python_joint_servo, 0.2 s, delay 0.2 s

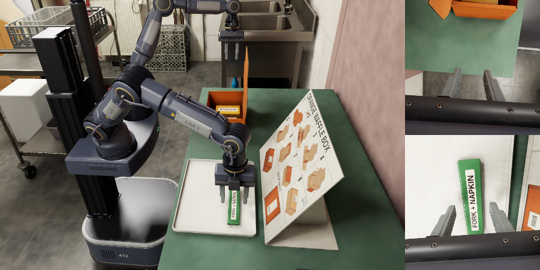R joints 20 39 -3 65 -18 69 -106, 541 -442 38, 0 -1 -100, 100 0 0, 56. L joints 14 25 2 66 -6 88 -102, 506 340 184, 0 -26 -96, -100 0 0, 36. Torso joints 379. Base. Camera 547 -1113 744, -11 81 -57, 99 11 -4
right.servo_j([0.343, 0.677, -0.049, 1.142, -0.321, 1.206, -1.852])
right.gripper.move(0.056)
left.servo_j([0.244, 0.436, 0.035, 1.148, -0.096, 1.537, -1.780])
left.gripper.move(0.036)
torso.move(0.379)
base.move(0.000, 0.000, 0.000)

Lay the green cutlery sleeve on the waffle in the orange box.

right.servo_j([0.354, 0.700, -0.051, 1.164, -0.324, 1.158, -1.848])
